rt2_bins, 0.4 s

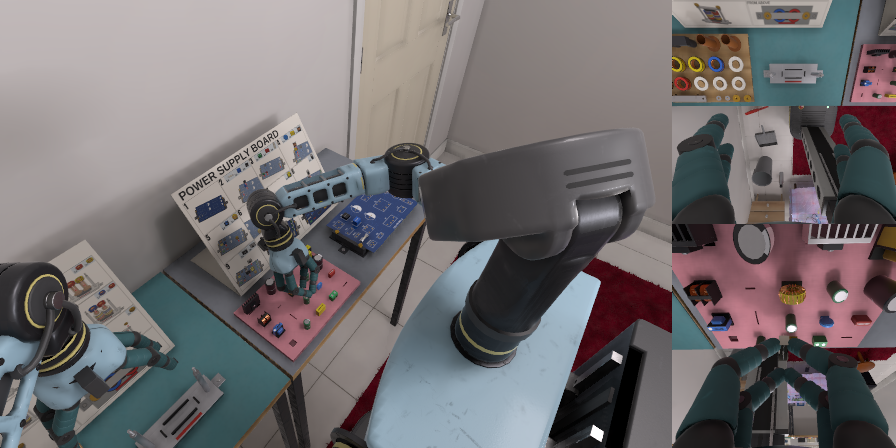R 407 -90 87, -41 0 -91, 0 -100 0, 6, tips 19 -11 130, 19 11 131, -19 6 130, -19 -5 131. L 383 283 319, 0 0 -100, 0 -100 0, 112, tips 19 66 131, 19 -66 131, -19 -66 131, -19 66 131. Base. Camera 70 247 814, 41 -55 -73, -79 -61 2

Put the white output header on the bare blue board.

0 125 54 129 128 128 128 255 128 128 128 128 128 128 128 128 128 128 128 128 128 128 128 128 128 128 0 128 128 128 128 128 128 128 128 128 128 128 128 128 128 128
